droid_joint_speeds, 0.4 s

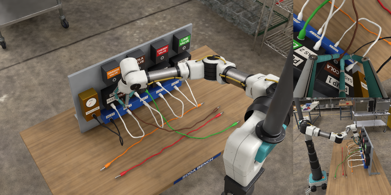R joints 69 20 -78 82 57 -85 -26, 702 -55 172, 23 -2 -97, 8 100 0, 5, tips 0 -16 197, 4 4 196, -5 3 197. Torso joints 468. Base. Camera -214 737 1492, 47 -50 -73, -73 -68 -1

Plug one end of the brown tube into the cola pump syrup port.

[-0.08, 0.12, -0.04, 0.31, -0.23, 0.03, 0.23, 0.96, -0.003, -0.117, 0.059, 0.070, 0.086, 0.056, -0.060, 0.076, 0.045, 0.000, 0.000, 0.000, 0.000]
